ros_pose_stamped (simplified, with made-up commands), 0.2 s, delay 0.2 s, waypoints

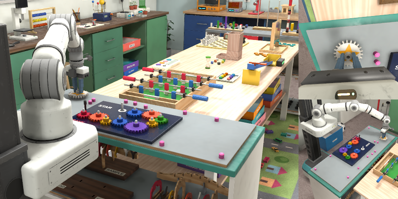R 682 403 49, 1 0 -100, 0 -100 0, 23. Base. Camera -703 -770 637, 82 46 -34, 49 -87 0
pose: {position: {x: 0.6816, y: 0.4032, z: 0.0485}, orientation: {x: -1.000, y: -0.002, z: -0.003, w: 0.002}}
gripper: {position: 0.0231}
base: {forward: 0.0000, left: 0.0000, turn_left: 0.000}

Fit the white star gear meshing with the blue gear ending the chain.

pose: {position: {x: 0.6671, y: 0.3391, z: 0.1062}, orientation: {x: -1.000, y: 0.002, z: -0.003, w: 0.002}}
gripper: {position: 0.0000}
base: {forward: -0.0002, left: 0.0000, turn_left: 0.000}
